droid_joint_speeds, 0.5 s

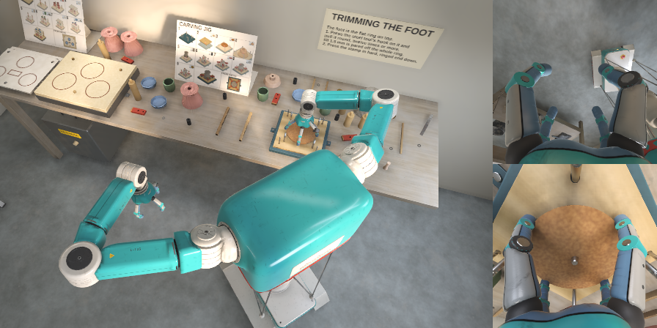R joints 52 76 -64 110 80 -75 3, 412 -372 45, 0 0 -100, 73 68 1, 126, tips 0 -74 122, 74 0 122, 0 74 122, -74 0 122. L joints 72 95 -68 126 -81 82 -7, 356 377 186, 0 1 -100, 58 -82 -1, 90, tips 0 52 123, 51 0 123, 0 -52 123, -52 0 123. Torso joints 401. Base. Camera -238 318 1256, 44 -26 -86, -51 -86 0

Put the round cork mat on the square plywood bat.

[-0.01, -0.01, -0.01, 0.00, -0.01, 0.01, 0.00, 0.05, 0.000, -0.002, 0.000, 0.003, 0.000, -0.002, 0.000, 0.005, -0.001, -0.004, 0.000, -0.001, 0.00, 0.00, 0.00, 0.00, 0.00, 0.00, 0.00, 0.28, 0.000, 0.000, 0.000, 0.000, 0.000, 0.000, 0.000, 0.000, 0.000, 0.000, 0.000, 0.000, 0.000, 0.000, 0.000, 0.000]
